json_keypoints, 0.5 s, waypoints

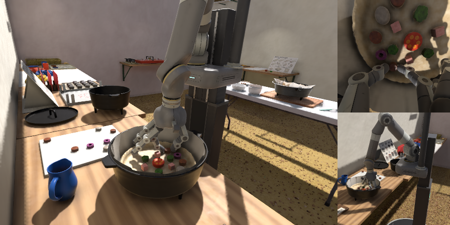R 372 168 70, -6 -10 -99, 81 -58 1, 20, tips 0 -24 176, 30 120 161, 0 19 178, -30 118 163. Base. Camera 810 601 439, -66 -66 -35, -72 70 5
{"arm": {"points": [379.9, 180.3, 188.7, 356.0, 179.8, 69.4, 388.8, 156.2, 69.8], "thumb": [0.0, -24.3, 175.6], "index": [30.3, 120.0, 160.7], "middle": [0.0, 19.4, 178.0], "ring": [-30.3, 117.9, 162.6]}, "base": [0.0, 0.0, 0.000]}

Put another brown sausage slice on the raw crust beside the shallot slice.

{"arm": {"points": [380.6, 180.7, 199.8, 358.4, 178.9, 80.5, 388.1, 157.6, 80.9], "thumb": [0.0, -22.7, 175.2], "index": [30.3, 116.3, 163.8], "middle": [0.0, 17.2, 177.5], "ring": [-30.3, 117.0, 163.4]}}
